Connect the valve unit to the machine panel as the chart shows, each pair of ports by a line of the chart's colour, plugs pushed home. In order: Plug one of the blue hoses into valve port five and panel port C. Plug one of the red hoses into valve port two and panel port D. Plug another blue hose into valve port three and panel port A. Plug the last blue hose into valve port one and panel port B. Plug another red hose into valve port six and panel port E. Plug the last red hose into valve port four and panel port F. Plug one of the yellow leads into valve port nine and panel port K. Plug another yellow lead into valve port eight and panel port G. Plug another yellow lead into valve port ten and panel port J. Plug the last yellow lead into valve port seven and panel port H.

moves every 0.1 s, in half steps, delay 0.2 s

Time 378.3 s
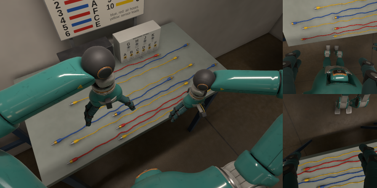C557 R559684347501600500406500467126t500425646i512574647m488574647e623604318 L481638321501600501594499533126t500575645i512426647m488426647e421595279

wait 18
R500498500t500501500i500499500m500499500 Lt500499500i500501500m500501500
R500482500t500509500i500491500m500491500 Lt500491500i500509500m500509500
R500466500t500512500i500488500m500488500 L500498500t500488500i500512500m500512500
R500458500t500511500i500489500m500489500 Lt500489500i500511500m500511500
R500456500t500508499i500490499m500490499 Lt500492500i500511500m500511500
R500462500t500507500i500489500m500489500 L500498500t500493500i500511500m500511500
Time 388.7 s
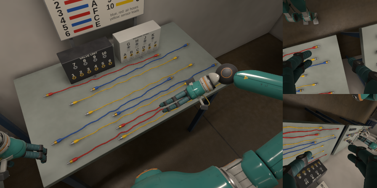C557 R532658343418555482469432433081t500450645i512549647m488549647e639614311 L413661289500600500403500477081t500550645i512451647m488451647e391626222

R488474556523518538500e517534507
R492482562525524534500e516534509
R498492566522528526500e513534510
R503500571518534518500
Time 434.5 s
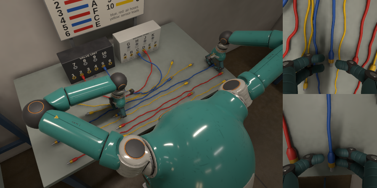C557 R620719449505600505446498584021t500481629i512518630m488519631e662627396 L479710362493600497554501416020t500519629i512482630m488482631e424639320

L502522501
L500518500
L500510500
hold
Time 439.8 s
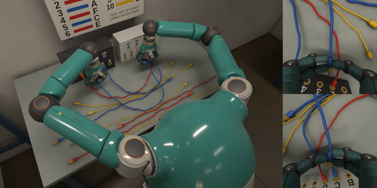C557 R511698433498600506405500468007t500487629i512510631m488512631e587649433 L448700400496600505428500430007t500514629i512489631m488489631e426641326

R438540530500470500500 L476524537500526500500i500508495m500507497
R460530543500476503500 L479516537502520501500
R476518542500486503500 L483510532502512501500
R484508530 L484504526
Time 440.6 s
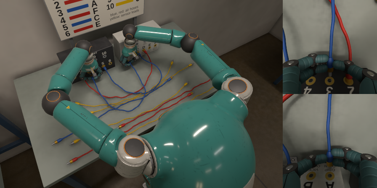C557 R489709442496600505419500441007t500487629i512510631m488512631e565654427 L439708413497600506412500453007t500514629i512490631m488489631e431647335

R496500509503502502500 L500498507502500501500
R490502518507506505500 L496496512503500502500
R490502515 L496496512
R494500508502502501500 L495498507
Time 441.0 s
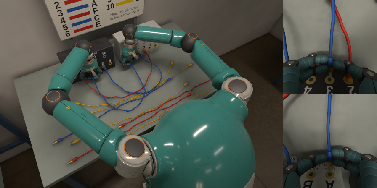C557 R488709442495600506419500441007t500487629i512510631m488512631e565654427 L439707413496600507412500453007t500514629i512490631m488489631e431647336

R495498507 L497500505
R497500505 L495500507
R495500507 L494500508
R496500509 L497500508
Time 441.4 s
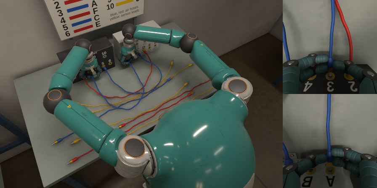C557 R487709445494599508418500443007t500487629i512510631m488512631e564654426 L438707415496600508412500453007t500514629i512490631m488489631e432647337

L498500506
hold
Lt500490495i500510494m500508496
Lt500489494i500510493
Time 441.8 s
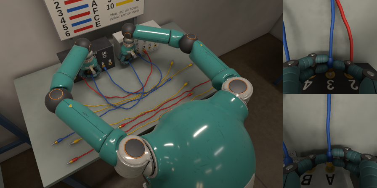C557 R486709446494599508418500443007t500487629i512510631m488512631e563654426 L437707416496600508412500453007t500514629i512490631m488489631e433647338

Rt500514491i500488492m500487493 Lt500487492i500512491m500510494
R497500505498500499500t500518487i500484489m500483490 L498502503503500502500t500482488i500516489m500514491
R497498505495502497500t500519487i500483489 L495502507505502503500t500482487i500516488m500515491
R495500511 L492502511504502501500t500481487i500517488m500516491
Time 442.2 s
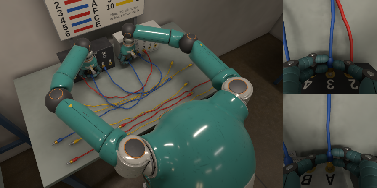C557 R486709446494599509418500443007t500487629i512510631m488512631e563654426 L437707416496600508412500452007t500514629i512490631m488489631e433647338

R491502516 L489502519503500500500
R489504519502498501500 L491504520502498501500
R490504518503494502500 L488504521505496503500
R489502519500496500500 L488502521500496500500
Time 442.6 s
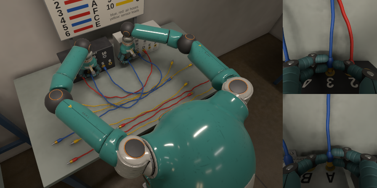C557 R485708447496600506417500444007t500487629i512510632m488512631e560654425 L437707418495599510412500453007t500513629i512489631m488489631e433648338

R489498519494500498500 L488500521497498498500t500481486i500517490m500517489
R489498516496506499500 L488500521497506498500
R489502512498510499500t500519486i500482488m500482489 L490502515498510499500
R492504511503506502500 L491504513506506502500
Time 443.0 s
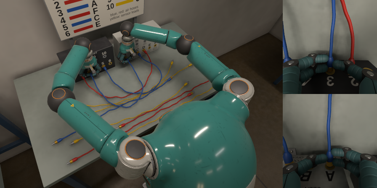C557 R485708448496600505418500442007t500487629i512510632m488512631e558654423 L436707419494599509413499451007t500514630i512489631m488489631e434648340

R492506511505502503500 L491506513508502503500e495494494
R494506513503498502500
R494504513500496500500 L491504516500496500500
hold
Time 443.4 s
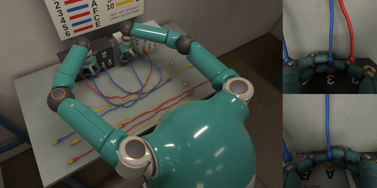C557 R484708448495600507416500446007t500487629i512510632m488512631e559654424 L436707419494599511411500455007t500514630i512489631m488489632e434648339

hold
L494506513504500501500
L496506509506498502500
L495506511503496502500
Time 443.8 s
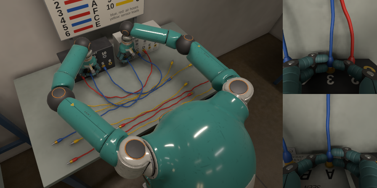C557 R484708448495600507417500444007t500487629i512510632m488512631e559654424 L436707419494599510412500453007t500514630i512489631m488489631e434647340

L494506513500496500500
L494504513497496498500
L494502513493500495500
L491502513495506497500
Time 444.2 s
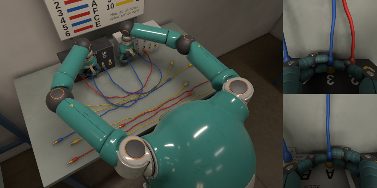C557 R484708448495600507417500444007t500487629i512510632m488512631e559654424 L436707419493599512413500451007t500514630i512489631m488489632e433647339

L491502513500510500500
L491504513505508503500
L491506513508502503500
L491506513506498502500
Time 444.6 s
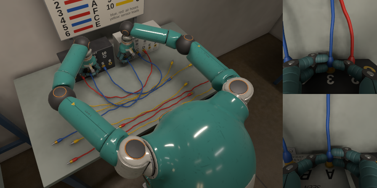C557 R484708448495600507417500444007t500487629i512510632m488512631e559654424 L436707419495600508411500454007t500514630i512489631m488489632e435648341

L492504514500496500500
hold
hold
R497504508i500483488 L495504507t500485490i500513492m500513492
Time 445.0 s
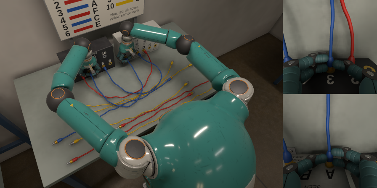C557 R484708448495600507417500444007t500487629i512510632m488512631e559654424 L436707419494599510412500453007t500514630i512489631m488489632e434648339

R500504503t500515490i500488491m500487492 L500504500t500495497i500505498m500505498
R500504500t500505496i500498496m500496497 L501504498t500501500i500499500m500499500
R500504500498500499500t500497500i500505499m500503499 Lt500502500i500498500m500498500
R500502500t500496500i500506499m500504499 Lt500504500i500496500m500496500
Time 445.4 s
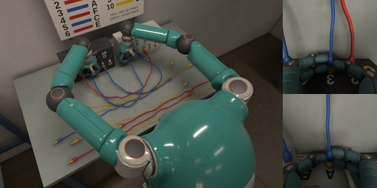C557 R485708448495600507417500444007t500487629i512510632m488512631e560654424 L436707419494599511412500453007t500514630i512489631m488489632e433647339

R501496498t500496501i500506500m500504500 L501498498t500501500i500499500m500499500
R505480493t500494501i500506500m500506500e509482504 L504482491t500506500i500494500m500494500
R511462484t500496500i500503500m500504500 L510462482500498500500t500506500m500494499
R521454466500504500500t500498500m500502500 L522452464500494500500t500503500m500495499
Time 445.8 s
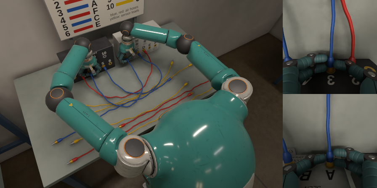C557 R485708448495600506417500444014t500484629i512515630m488515630e560654424 L436707419494599510412500453012t500516629i512487631m488487632e433647339

R529458455500510500500 L531456446500488500500e477470457
R532468451500522500500 L532466434498478499500i500499499e475468448
R532478454498532499500 L526478425498468499500
R538488460498536499500 L511484422500464497500
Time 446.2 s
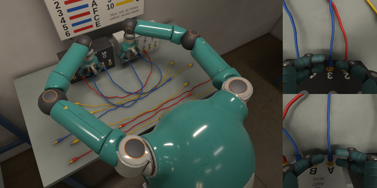C557 R489700441495600507415500447021t500480629i512518630m488519630e566649427 L440698411493599511414500449021t500520629i512482631m488482631e429642332

R541490465498538499500 L493490419500462497500
R545492471498538499500 L480494420497462498500
R549494476500536500500 L472496422497462498500
R553496481500536500500 L465500424500464497500
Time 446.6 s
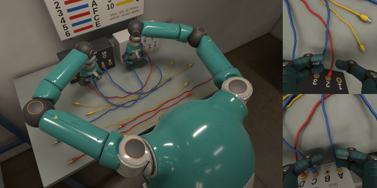C557 R497696432497600507404499471021t500480629i512518630m488518630e574648430 L443694394492599509431501428021t500520629i512482630m488481631e424638319

R554496482498536499500e543490508 L461500426500464497500
R555496485498538499500 L461498426498462499500
R552498488500536500500 L463500428498464499500
R556502490498536499500 L461502426498464499500
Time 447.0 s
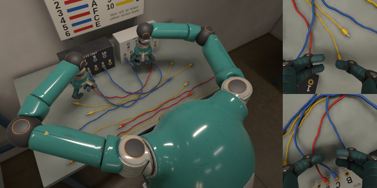C557 R509695428499600508400499499021t500480629i512518630m488518630e584647433 L436693377491599506454501411021t500520629i512482630m488481631e420636302

R556500490498538499500 L461500426500462500500
R554502489501538498500 L461502426500462500500
R554504489501536498500 L461504426498464499500
R556506490500536500500 L461508426500464497500
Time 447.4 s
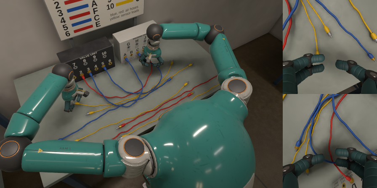C557 R521695425501600508404499527021t500480629i512518630m488518630e594646434 L427693361490599503481502402021t500520629i512482630m488481631e420634285

R555508492500536500500 L462510429501464498500
R553510491498536499500 L462514429500464500500
R553512491498536499500 L462516429498462499500
R553518491500536500500 L463518430498462499500
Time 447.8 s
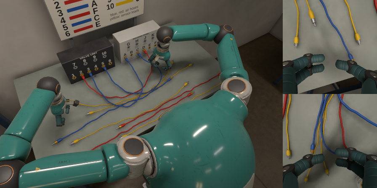C557 R533696423503600508415498553021t500480629i512518630m488518630e605646434 L419695344491600501509502400021t500520629i512482630m488481631e423632269

R551520490500536500500 L468518438500464500500
R545518492500536500500 L474516450500464500500
R536516494500534500500 L479512463500464500500
R520510497500522500500 L488506482500478500500
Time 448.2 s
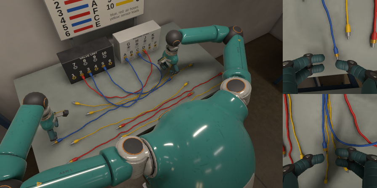C557 R545699421505600506433498574021t500480629i512518630m488518630e616646432 L411699329492600499537502407021t500520629i512482630m488481631e429629258

R506504499 L496502495
L498500499500500500500
hold
R500502500501498498500 L503504500
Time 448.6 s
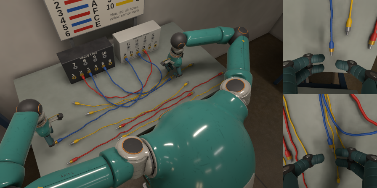C557 R550702420505600506447498585021t500480629i512518630m488518630e621646431 L408700324492600498552502415021t500520629i512482630m488481631e430628255

R497520500508488503500e503500500 L510524502500498500500
R493538500513480509500 L517544504500496500500
R492546497515476513500 L518552505500494500500
R494546498514474512500 L517552507500494500500
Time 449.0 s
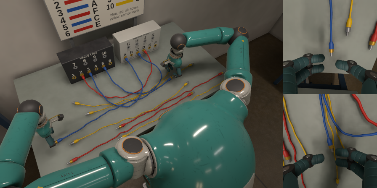C557 R550704420504600508443496582021t500480629i512518630m488518630e621646431 L409703324492600497553502415021t500520629i512482630m488481631e430628255

R497542498513478509500 L511546505500494500500
R498536499509486509500 L506538502
R500530500504492505500 L503528500
R500524500 L501522498
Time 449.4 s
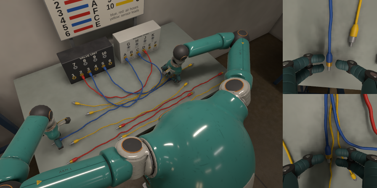C557 R548713419493598518431482570021t500480629i512518630m488518630e624651430 L412714325493600497556502417021t500520629i512482630m488481631e428631258

R500514500 L500512500
hold
Lt500500501i500499502
hold
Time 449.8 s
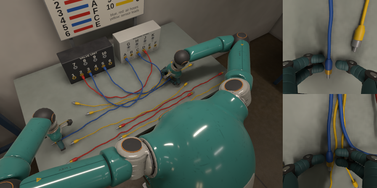C557 R548718419490598519428480567020t500481628i512518630m488518630e625653430 L412718325492600497557502418020t500519629i512482629m488481631e427631259

Rt500504501i500496500m500496500
R502500501502502501500t500505501i500495500m500495500 L499500502
R502500501502504501500i500495500 L497496500500498500500t500496501i500503502m500504500
Rt500503500i500495500m500495500 L497496500t500495500i500504501m500505500
R499500502t500503500i500495500m500495500 Li500505500m500505500
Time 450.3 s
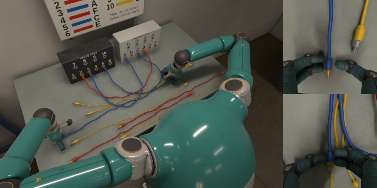C557 R548718419490598520429479568012t500485629i512514631m488514630e626653429 L412718325493600497557502418019t500519630i512483631m488482631e427631259

Rt500498500i500499500m500500501 Lt500496500i500506500m500505500
Rt500502498i500498499m500498499 Li500505500m500505500
R500500500t500507495i500495496m500495496 Lt500502500i500502500m500500499
Rt500511493i500492495m500492495 Lt500498498i500503498m500503498
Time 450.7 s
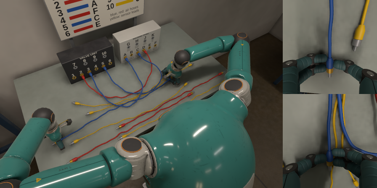C557 R548718419490598520430479568010t500485630i512512631m488513631e626653429 L412717325492600497557502418010t500514630i512488631m488487631e427631259

Rt500509495 Lt500493494i500506496m500506496
Rt500510495i500491496m500492496 Lt500489493i500508495m500509496
hold
Rm500491496 Lt500490495i500509495m500509496
